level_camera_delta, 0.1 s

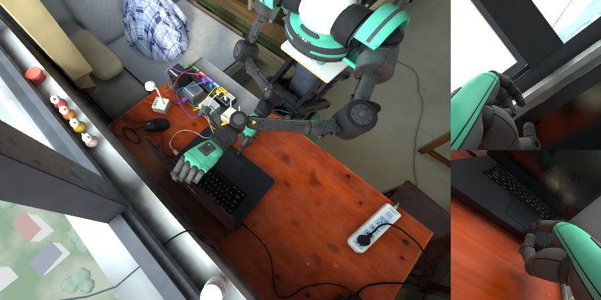R 59 875 419, -22 95 -23, -67 -32 -67, 0, tips 33 78 94, 29 111 121, 5 40 64, -10 38 59, -22 37 55. L -141 615 188, -49 71 -51, 49 71 51, 15, tips 17 -25 107, 17 -67 108, 7 -44 74, -10 -40 66, -21 -39 59. Base. Camera 878, -3 91 41, 100 3 0

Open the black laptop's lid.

R500511501505500498500t500500500i500483505m500500500r500500500l501500500 L480500480500500500485t502491498i500500501m500500500r500501500l500500499 B500500500
